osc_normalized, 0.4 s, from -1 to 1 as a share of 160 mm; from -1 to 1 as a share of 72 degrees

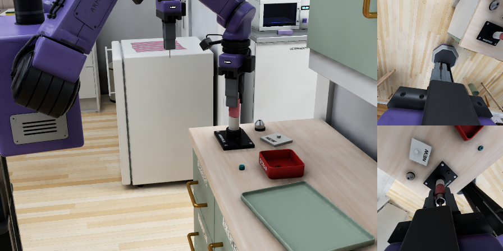R 508 -71 112, 0 0 -100, -70 -71 0, 26. L 403 157 216, 0 0 -100, 0 -100 0, 5. Base. Camera 90 -1077 467, 26 89 -36, 96 -29 -2

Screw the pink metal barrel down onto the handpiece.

[0.003, -0.003, -0.002, -0.004, 0.004, 0.669, 0.13, 0.000, 0.000, 0.000, 0.000, 0.000, 0.000, 1.00, 0.000, 0.000, 0.000]
